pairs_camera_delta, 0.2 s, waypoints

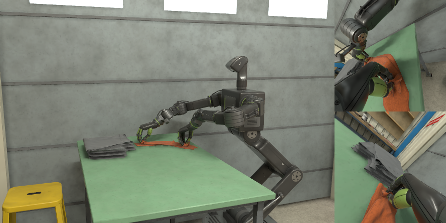R -154 183 1947, -30 95 7, -92 -27 -28, 0, tips 13 47 121, 22 56 126, 3 57 126, -12 49 122, -28 51 109. L 113 194 1908, -6 98 20, 78 17 -60, 0, tips 16 -47 121, 22 -60 126, 4 -56 125, -12 -52 122, -28 -55 109. Base. Camera 1329, 0 -99 -16

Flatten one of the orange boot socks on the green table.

R: position x=+0 y=+0 z=+0 rotation rx=-0.1 ry=+0.0 rz=+0.2 thumb thumb_x=+6 thumb_y=+25 thumb_z=-14 index index_x=-2 index_y=-20 index_z=-9 middle middle_x=+1 middle_y=-12 middle_z=-6 ring ring_x=+0 ring_y=+1 ring_z=+0 little little_x=+0 little_y=+1 little_z=+0 | L: position x=+1 y=-1 z=-2 rotation rx=-0.3 ry=+0.0 rz=-0.1 thumb thumb_x=+0 thumb_y=-1 thumb_z=-2 index index_x=-2 index_y=+7 index_z=-3 middle middle_x=+0 middle_y=+0 middle_z=-1 ring ring_x=+0 ring_y=-6 ring_z=+0 little little_x=-1 little_y=-6 little_z=+0 | base forward=-1 left=+0 turn_left=+0.0
